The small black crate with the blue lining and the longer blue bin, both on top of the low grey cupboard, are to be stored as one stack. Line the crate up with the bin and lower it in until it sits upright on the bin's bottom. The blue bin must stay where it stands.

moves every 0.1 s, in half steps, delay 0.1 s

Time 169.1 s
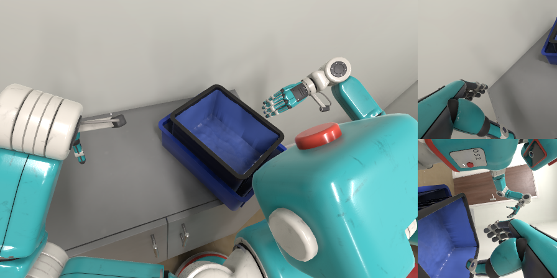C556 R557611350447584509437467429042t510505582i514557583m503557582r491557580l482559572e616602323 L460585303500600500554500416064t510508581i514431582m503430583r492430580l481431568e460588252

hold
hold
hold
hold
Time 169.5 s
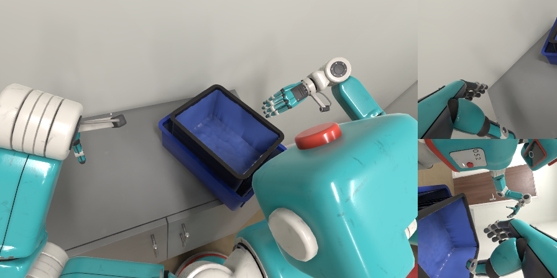C556 R557611350446584509437467429042t510505582i514557583m503557582r491557580l482559572e616602323 L460585303500600500554500416064t510508581i514431582m503430583r492430580l481431568e460588252

hold
hold
hold
hold
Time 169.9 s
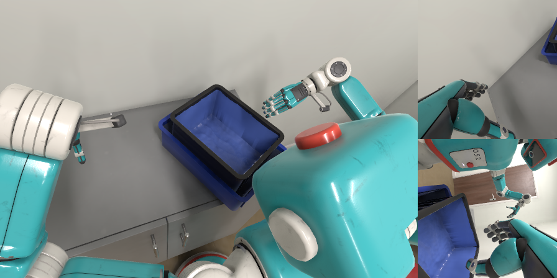C556 R557611350446584509437467429042t510505582i514557583m503557582r491557580l482559572e616602323 L460585303500600500554500416064t510508581i514431582m503430583r492430580l481431568e460588252

done
